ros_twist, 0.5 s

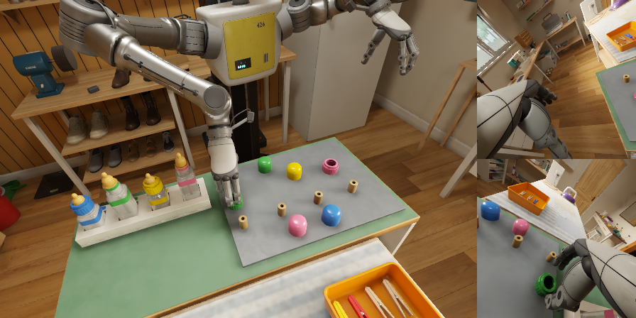R 599 -314 910, 0 0 -100, 93 -36 0, 60, tips 12 13 134, 25 89 135, 7 89 135, -11 44 71. L 530 242 1096, 0 0 -100, -96 -29 0, 104, tips 9 10 133, 25 -112 135, 7 -113 135, -11 -113 131. Base. Camera 1024 -445 1413, -70 26 -66, 42 90 -9

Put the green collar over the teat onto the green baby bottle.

right_twist: {linear: {x: -0.001, y: -0.001, z: -0.073}, angular: {x: 0.00, y: 0.00, z: 0.00}}
right_gripper: {position: 0.046}
right_thumb: {thumb_x: 0.003, thumb_y: 0.015, thumb_z: 0.002}
right_index: {index_x: 0.000, index_y: -0.014, index_z: 0.000}
right_middle: {middle_x: 0.000, middle_y: -0.013, middle_z: 0.000}
right_ring: {ring_x: 0.000, ring_y: 0.000, ring_z: 0.000}
left_twist: {linear: {x: 0.000, y: 0.000, z: 0.000}, angular: {x: 0.00, y: 0.00, z: 0.00}}
left_gripper: {position: 0.104}
left_thumb: {thumb_x: 0.000, thumb_y: 0.000, thumb_z: 0.000}
left_index: {index_x: 0.000, index_y: 0.000, index_z: 0.000}
left_middle: {middle_x: 0.000, middle_y: 0.000, middle_z: 0.000}
left_ring: {ring_x: 0.000, ring_y: 0.000, ring_z: 0.000}
cmd_vel: {linear: {x: 0.000, y: 0.000}, angular: {z: 0.000}}
